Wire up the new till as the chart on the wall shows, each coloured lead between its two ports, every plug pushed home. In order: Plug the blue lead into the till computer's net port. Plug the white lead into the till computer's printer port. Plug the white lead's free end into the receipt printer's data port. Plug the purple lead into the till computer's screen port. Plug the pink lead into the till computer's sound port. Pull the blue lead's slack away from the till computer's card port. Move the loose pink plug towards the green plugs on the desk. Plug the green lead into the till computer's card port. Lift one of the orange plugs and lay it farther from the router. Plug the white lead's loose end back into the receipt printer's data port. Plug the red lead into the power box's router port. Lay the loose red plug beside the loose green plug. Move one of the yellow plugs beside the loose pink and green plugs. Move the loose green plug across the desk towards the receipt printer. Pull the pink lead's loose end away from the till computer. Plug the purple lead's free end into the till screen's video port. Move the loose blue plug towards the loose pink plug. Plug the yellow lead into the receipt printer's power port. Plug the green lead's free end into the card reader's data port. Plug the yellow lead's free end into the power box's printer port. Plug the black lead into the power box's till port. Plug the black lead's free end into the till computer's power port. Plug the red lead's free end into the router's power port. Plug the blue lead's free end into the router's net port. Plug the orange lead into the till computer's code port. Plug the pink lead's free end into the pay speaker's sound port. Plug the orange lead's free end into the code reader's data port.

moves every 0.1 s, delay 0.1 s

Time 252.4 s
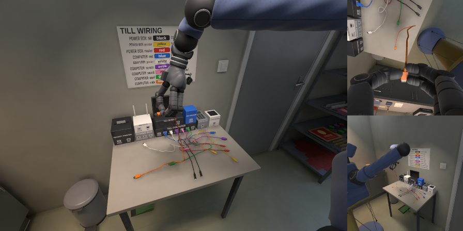C533 R491574366470594482552500415006t500483659i515510661m485514662e624494348 E483532

R518515502
R512510500
R507505499500500499500
R502502499
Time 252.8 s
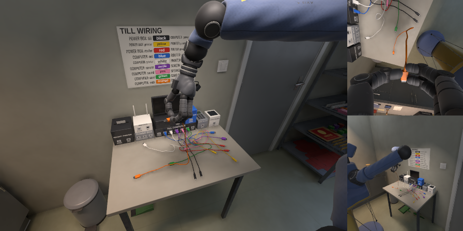C533 R498580367470594482552501415006t500483659i515510661m485514662e628498347 E483532

R500500499
hold
hold
hold
R495503497501500499500
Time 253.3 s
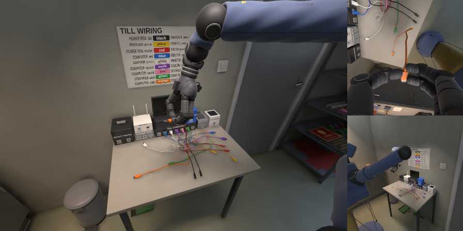C533 R499580367471594482552500415006t500483659i515510661m485514662e629498347 E483532

R491509495
R483519491501501499500e488502510
R477527488501501498500e482503515
R472533486501501498500e475506520
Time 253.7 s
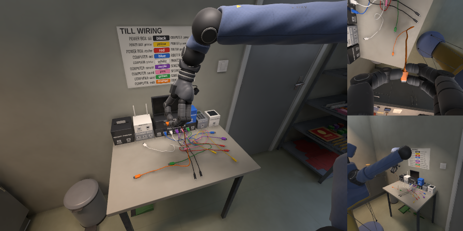C533 R494587365472595483552500414006t500483659i515510661m485514662e622498351 E483532

R469537485502502498500e471508522
R468539484502502498500e466508524
R468538485502502498500e464509524
R468539484502502498500e461510524
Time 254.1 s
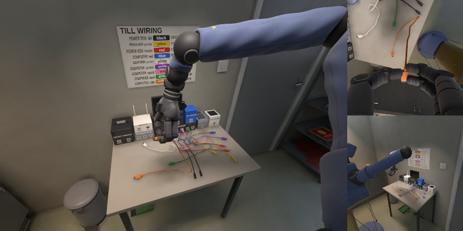C533 R481603360476596486550500413006t500483659i515510661m485514662e607500362 E483532

R469539485502502498500
R468540486502502498500
R469541488502501498500
R470541489502501498500e455518520
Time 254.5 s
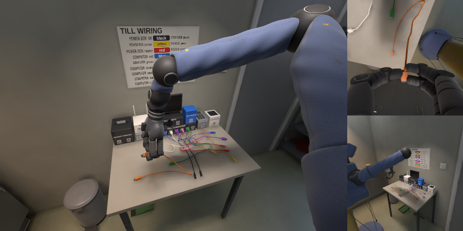C533 R468620354479597488548499412006t500483659i515510661m485514662e587506372 E483532

R470542488502501498500e453518518
R470542489502502498500e452521517
R470541490502502498500e453524516
R472539490502501498500e455524513
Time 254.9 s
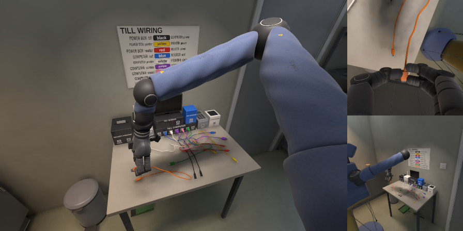C533 R456638350483598490546499411006t500483659i515510661m485514662e566513379 E483532

R475538491502501498500e457524510
R479536492502502498500e462524508
R483532493502502498500e469523507
R486532493e473523505
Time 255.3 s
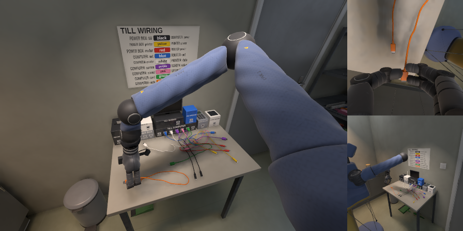C533 R446654347486599493544499410006t500483659i515510661m485514662e549523383 E483532

R488530494502501499500
R489529495502502499500
R491525496
R494522497501501499500
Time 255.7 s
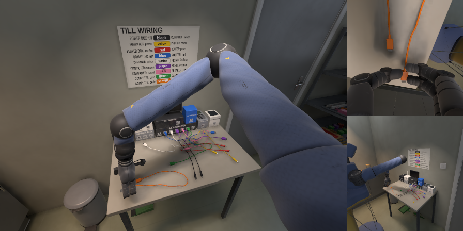C533 R441667346488599494542500409006t500483659i515510661m485514662e539531384 E483532

R497516498
R498509497
R499504498
hold
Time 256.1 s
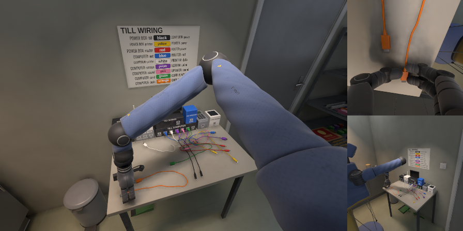C533 R440674345489599495542500409006t500483659i515510661m485514662e536535385 E483532

hold
Rt500516491
Rt500511493i500493494m500490494
Rt500501498i500504497m500500497
Rt500494500i500511498m500506498
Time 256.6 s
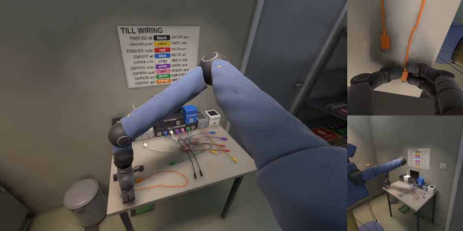C533 R440674345489599495542500409007t500483659i515510661m485515661e536535385 E483532

Rt500493501i500512500m500507499
Rt500493501i500509501m500507500
Rt500497500m500503501
Rt500500499i500501500m500501500
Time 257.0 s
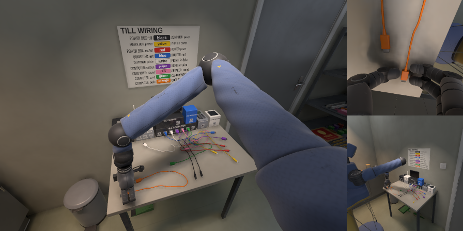C533 R440674345489599495542500409022t500477659i515521660m485522660e536535385 E483532

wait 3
R500496499
R500491500
R500483501500501500500e504488498
R500476504500502500500
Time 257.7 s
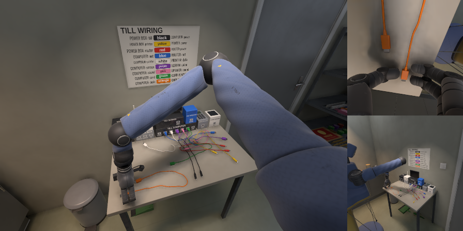C533 R441672345489599495541500409022t500477658i515522660m485522660e537532384 E483532

R501470513500506500500
R503468525500511500500
R505471539499517501500i500499500m500499500e530486498
R506478549499522501500
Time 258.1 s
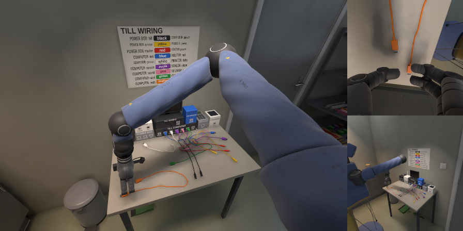C533 R442660353488599496531500405022t500477658i515522660m485522660e546525384 E483532

R507486557500525501500
R507493560500526502500e525506501
R507497562501528502500
R507498561501528502500
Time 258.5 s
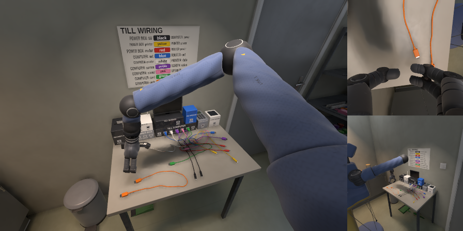C533 R445655378485599500494499400021t500477658i515521660m485521660e558526383 E483532

R507498561501527501500
R508498563502528501500e509510502
R506497560502527502500e505507501
R506496557502526502500e502506501
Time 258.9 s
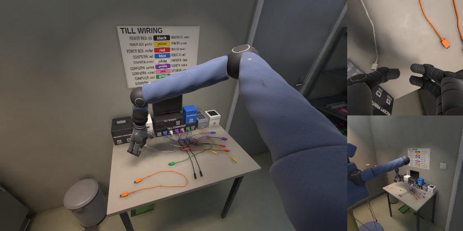C533 R449655405484598507455499411021t500477658i515521660m485521660e562530384 E483532

R505496549502522501500e498509502
R504496540503517500500e497507502
R503497525502511500500e497504501
R500497513502506500500e497504501
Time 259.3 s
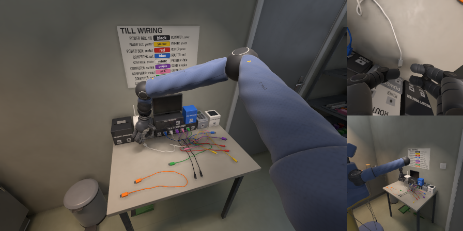C533 R451653425485598513431499428021t500477658i515521660m485521660e561531384 E483532

R499497504e497504501
Re499501500
hold
hold
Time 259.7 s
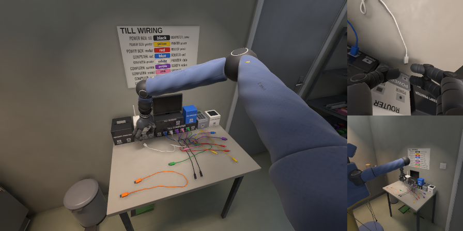C533 R452653427486598515429500430021t500477658i515521660m485521660e561531384 E483532

hold
hold
R499506499499500499500
R498514498
R497525497497499497500
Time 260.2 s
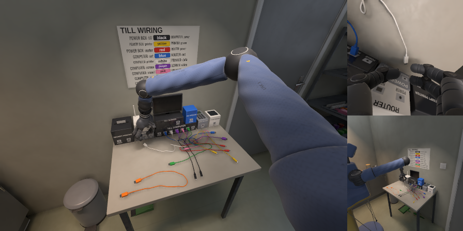C533 R451654427486598514429500430021t500477658i515521660m485521660e559533385 E483532

R497532497497499496500
R497535498497499497500
R498530498498499498500
R500522498e490514502
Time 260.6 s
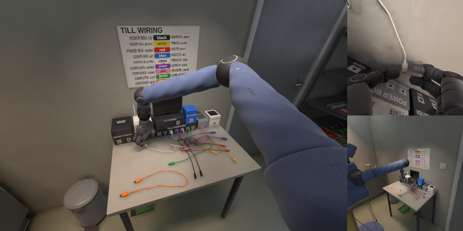C533 R451668426490599509430500429021t500477658i515521660m485521660e553541386 E483532

R500515498
R500509498
R500505498
R499501499
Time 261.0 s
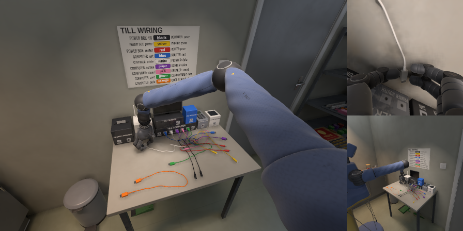C533 R451675426491599509430500429021t500477658i515521660m485521660e552544387 E483532

hold
R499499499t500504500i500496500m500496500
Rt500505500i500495500m500495500
Rm500495500
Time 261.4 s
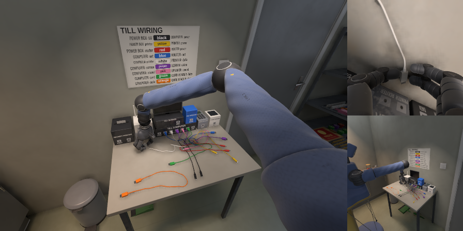C533 R451675426491599509430500429016t500480658i515518660m485518660e552544387 E483532

Rt500503500i500495500m500495500
Rt500498500i500495500m500501500
Rm500501500
Ri500495500
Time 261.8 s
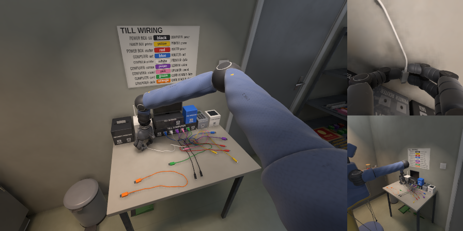C533 R451675426491599509430500429013t500480659i515513660m485517660e552544387 E483532

Ri500495500
Ri500495500
Rt500502500i500501500m500499500
Rt500504499i500500499m500497499
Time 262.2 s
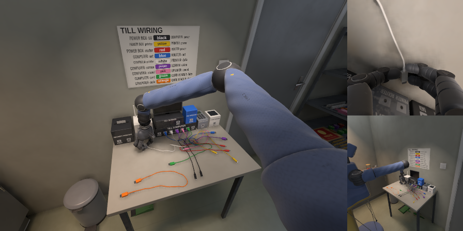C533 R451675426491599509430500429012t500479659i515509660m485517660e552544387 E483532

Rt500506498i500498498m500496498
Rt500506497i500496498m500495498
hold
Rt500503499i500497499m500497499
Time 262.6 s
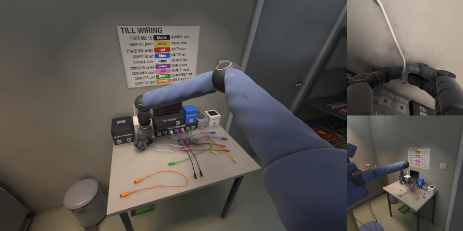C533 R451675426491599509430500429009t500482658i515510660m485516660e552544387 E483532

hold
hold
hold
hold
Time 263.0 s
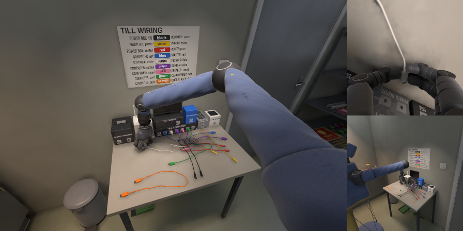C533 R451675426491599509430500429009t500481658i515510660m485516660e552544387 E483532

R500499500
hold
hold
hold
R500496499
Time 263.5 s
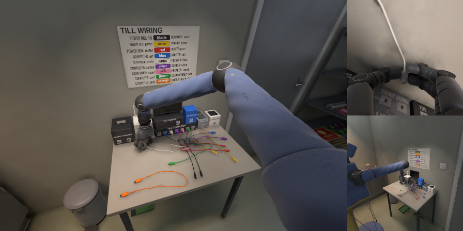C533 R451675427491599509430500429009t500481658i515510660m485516660e552544387 E483532

R499492498
R496484496500501500500
R492477493500503501500t500504498m500497499
R483473486500508503500i500496498
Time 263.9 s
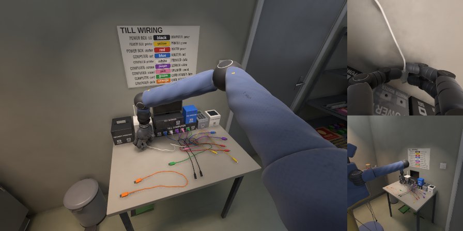C533 R449670425490599509429499430009t500482658i515510660m485516660e552541386 E483532

R474474479501514506500e500497500
R466482472503521509500t500505498i500495498m500496498e500505501
R461490471504526512500e497514502
R464502477504524511500t500506498m500495498e492520502
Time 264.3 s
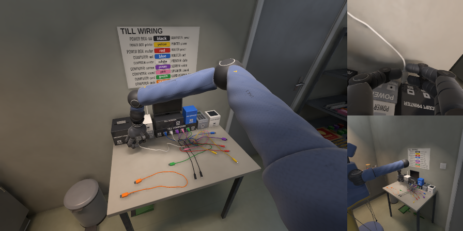C533 R436663416482597517412492452008t500482658i515510661m485516660e552543387 E483532

R469508488504520509500t500507497i500494497m500494498e487520502
R479513501503512505500e488516501
R488513510501505503500t500507497i500493496m500493497
R494511511t500508496i500492496
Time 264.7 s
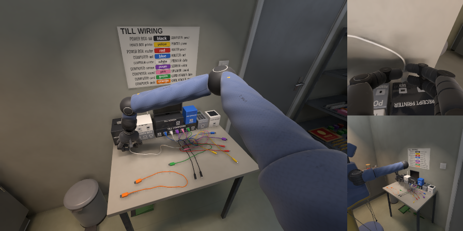C533 R427667416478594524406485470007t500483658i515510661m485515661e547548387 E483532

R497505508
Rt500509496m500492496
R499500499501500500500i500491495
R499499498t500509495i500491495m500491495
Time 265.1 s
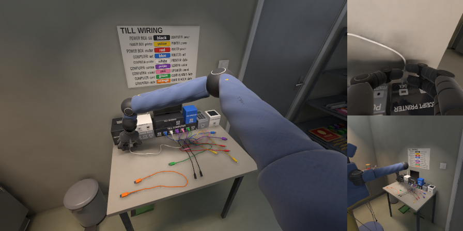C533 R426669418477594524406485470006t500484658i515509661m485515661e546550387 E483532

hold
Rt500510495i500490494m500490495
hold
hold
R499499501t500511494i500488493m500489494
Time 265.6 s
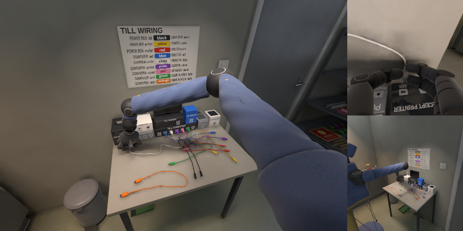C533 R426669418477594525406485470006t500484658i515510661m485515661e546550387 E483532

R498499504
R496499508499500500500t500512493m500488493
R495498511
R494498513498500501500t500513493i500487492m500487493
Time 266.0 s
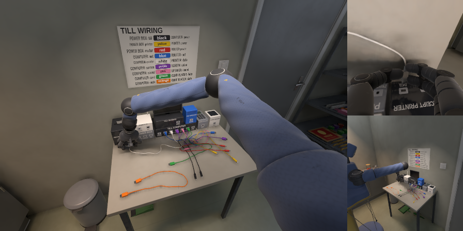C533 R425669421477594524406484471006t500484658i515509661m485515661e545551387 E483532

R494498513
R495499513
R496498511500500500500
R497498508
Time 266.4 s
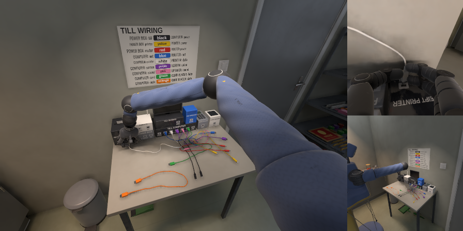C533 R423669427476595522406483471005t500484658i515510661m485515661e543552387 E483532

R497498506
R497499503
R498498501
hold
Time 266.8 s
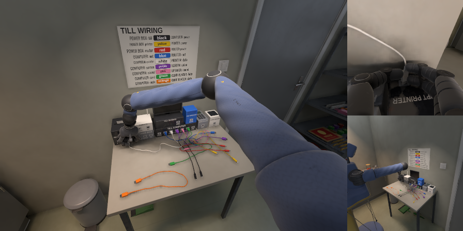C533 R422669429476595522406483471005t500484658i515510661m485515661e542552387 E483532

hold
R498498504e495500500
R497497507e494499499
R496497510
R496497511t500514492i500486491m500487492
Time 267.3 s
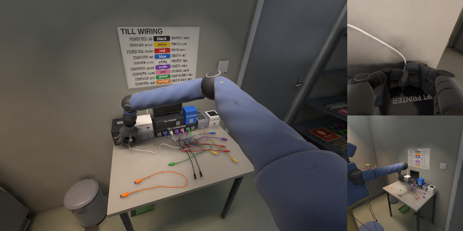C533 R422669430476595522406483471006t500484658i515510662m485515661e541551387 E483532

R497496511500500500500
R497497508
hold
hold
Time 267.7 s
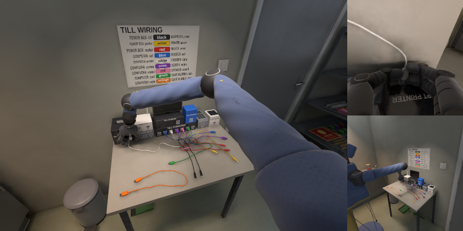C533 R421668431476595521406483470006t500484658i515511662m485515661e541551388 E483532

R498497505
R499497502
R500497499
R501497495
R502497492
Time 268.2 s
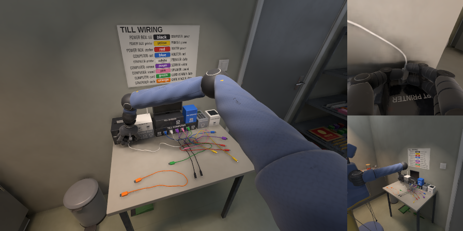C533 R422668430476595522406483471006t500484658i515511662m485515662e542550387 E483532

R503498491
R502498493
hold
R499499499
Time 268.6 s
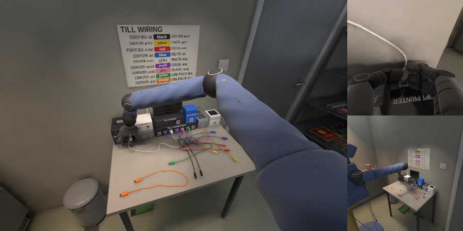C533 R423667427476595522406483470006t500484658i515511662m485515662e543550387 E483532

hold
hold
hold
R501498496
R503498492
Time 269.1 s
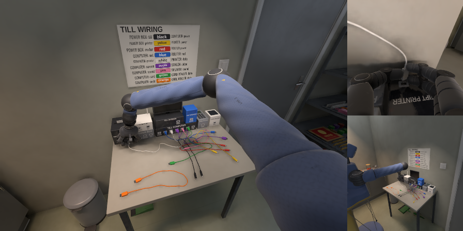C533 R423668427476595521406483470006t500484658i515511662m485515662e543550387 E483532

R505498488
R506499484
R507500483498498499500
R507501483495496497500e500500500
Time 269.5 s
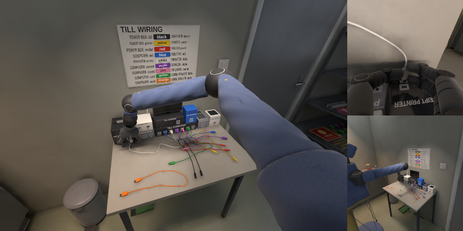C533 R425668422476595521406483470006t500484658i515511662m485515662e546550387 E483532

R506503486490493495500e491497499
R505505487487490493500e483500499
R504506490488491493500
R502505494491493495500
